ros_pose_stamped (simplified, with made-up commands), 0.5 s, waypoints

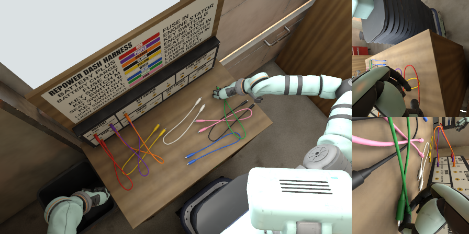R 507 -257 4, 59 -11 -80, 17 99 -1, 2, tips 15 28 90, 15 47 91, 5 37 58. L 445 343 144, 60 3 -80, 52 74 42, 10, tips 14 -23 90, 14 -56 91, 5 -36 63. Base. Camera 242 160 1075, 25 -18 -95, -60 -80 0
right_pose: {position: {x: 0.5073, y: -0.2571, z: 0.0038}, orientation: {x: 0.080, y: 0.945, z: -0.030, w: 0.316}}
right_gripper: {position: 0.0017}
right_thumb: {thumb_x: 0.0150, thumb_y: 0.0277, thumb_z: 0.0899}
right_index: {index_x: 0.0155, index_y: 0.0473, index_z: 0.0912}
right_middle: {middle_x: 0.0053, middle_y: 0.0367, middle_z: 0.0578}
left_pose: {position: {x: 0.4449, y: 0.3430, z: 0.1440}, orientation: {x: 0.337, y: 0.886, z: 0.127, w: 0.291}}
left_gripper: {position: 0.0104}
left_thumb: {thumb_x: 0.0143, thumb_y: -0.0230, thumb_z: 0.0903}
left_index: {index_x: 0.0144, index_y: -0.0556, index_z: 0.0912}
left_middle: {middle_x: 0.0053, middle_y: -0.0364, middle_z: 0.0627}
base: {forward: 0.0000, left: 0.0000, turn_left: 0.000}

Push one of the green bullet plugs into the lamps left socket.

right_pose: {position: {x: 0.5073, y: -0.2567, z: 0.0262}, orientation: {x: 0.080, y: 0.945, z: -0.030, w: 0.316}}
right_gripper: {position: 0.0000}
right_thumb: {thumb_x: 0.0170, thumb_y: 0.0459, thumb_z: 0.0801}
right_index: {index_x: 0.0193, index_y: 0.0310, index_z: 0.0806}
right_middle: {middle_x: 0.0053, middle_y: 0.0367, middle_z: 0.0542}
left_pose: {position: {x: 0.4448, y: 0.3432, z: 0.1440}, orientation: {x: 0.337, y: 0.887, z: 0.127, w: 0.291}}
left_thumb: {thumb_x: 0.0141, thumb_y: -0.0233, thumb_z: 0.0901}
left_index: {index_x: 0.0139, index_y: -0.0556, index_z: 0.0912}
left_middle: {middle_x: 0.0050, middle_y: -0.0366, middle_z: 0.0626}
